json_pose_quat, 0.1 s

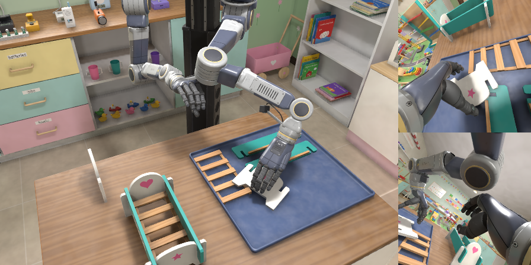R 437 199 993, 65 58 -49, 30 40 87, 34, tips 15 22 124, 21 71 125, 4 71 125, -12 72 121, -27 74 110. L 489 445 840, -8 -8 -99, -96 28 5, 96, tips 15 16 121, 21 -108 122, 4 -110 124, -13 -110 120, -27 -102 103. Base. Camera 1225 517 1609, -71 -29 -64, -37 93 -1
{"right": {"position": [0.437, 0.199, 0.993], "rotation": [0.230, 0.315, 0.803, 0.450], "gripper": 0.034, "thumb": [0.015, 0.022, 0.124], "index": [0.021, 0.071, 0.125], "middle": [0.004, 0.071, 0.125], "ring": [-0.012, 0.072, 0.121], "little": [-0.027, 0.074, 0.110]}, "left": {"position": [0.489, 0.445, 0.840], "rotation": [0.053, 0.598, -0.800, 0.008], "gripper": 0.096, "thumb": [0.015, 0.016, 0.121], "index": [0.021, -0.108, 0.122], "middle": [0.004, -0.110, 0.124], "ring": [-0.013, -0.110, 0.120], "little": [-0.027, -0.102, 0.103]}, "base": [0.000, 0.000, 0.000]}

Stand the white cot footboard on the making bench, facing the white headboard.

{"right": {"position": [0.437, 0.198, 0.994], "rotation": [0.229, 0.315, 0.804, 0.450]}, "left": {"position": [0.487, 0.449, 0.834], "rotation": [0.056, 0.598, -0.799, 0.003], "thumb": [0.015, 0.015, 0.121], "index": [0.021, -0.108, 0.123], "little": [-0.028, -0.105, 0.101]}}
